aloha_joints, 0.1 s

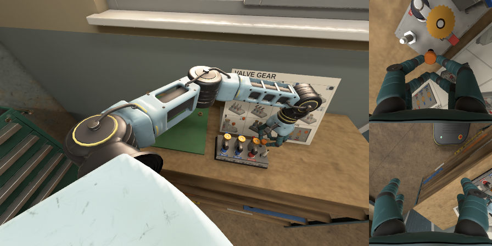R joints -5 135 23 118 -44 81 125, 376 -263 304, 0 0 -100, 0 100 0, 112, tips 19 -66 131, 19 66 131, -19 66 131, -19 -66 131. L joints 86 15 -94 61 -92 84 126, 574 81 79, 1 0 -100, 18 98 1, 18, tips 19 17 130, 19 -17 131, -19 -6 127, -19 5 127. Torso joints 687. Base. Head 51 50. Camera 102 59 563, 40 50 -77, 78 -63 0
[1.498, 0.261, -1.636, 1.068, -1.601, 1.460, 2.205, 0.16, 0.019, 0.017, 0.130, 0.019, -0.017, 0.131, -0.019, -0.006, 0.127, -0.019, 0.005, 0.127, -0.086, 2.359, 0.393, 2.055, -0.763, 1.408, 2.184, 1.00, 0.019, -0.066, 0.131, 0.019, 0.066, 0.131, -0.019, 0.066, 0.131, -0.019, -0.066, 0.131, 0.687, 0.000, 0.000, 0.000, 0.889, 0.875]

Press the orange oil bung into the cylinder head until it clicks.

[1.497, 0.268, -1.637, 1.075, -1.602, 1.458, 2.206, 0.03, 0.019, 0.003, 0.125, 0.019, 0.005, 0.122, -0.019, 0.003, 0.122, -0.019, -0.005, 0.122, -0.086, 2.359, 0.393, 2.055, -0.763, 1.408, 2.184, 1.00, 0.019, -0.066, 0.131, 0.019, 0.066, 0.131, -0.019, 0.066, 0.131, -0.019, -0.066, 0.131, 0.687, 0.000, 0.000, 0.000, 0.888, 0.875]
